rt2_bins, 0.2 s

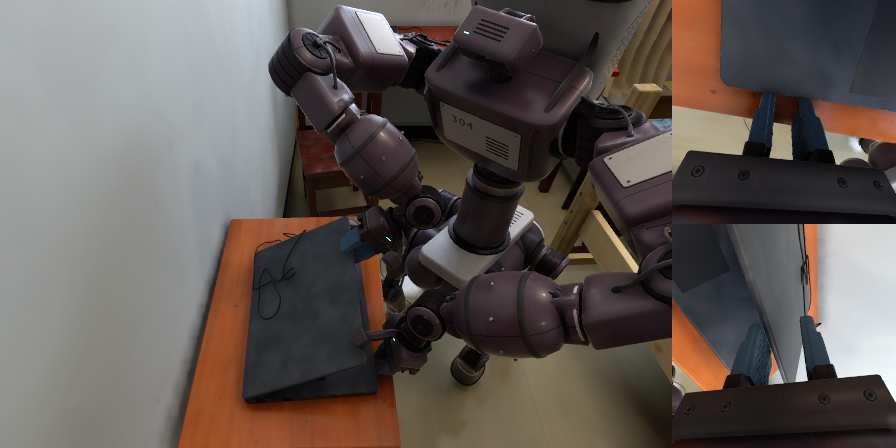R 587 -34 147, 59 -51 -63, 48 -41 78, 32. L 673 144 23, 30 -25 -92, -65 -76 0, 20. Camera 1006 363 787, -49 -52 -70, -72 69 -1

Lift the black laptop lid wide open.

0 144 114 155 123 122 129 172 128 128 128 128 128 128 200
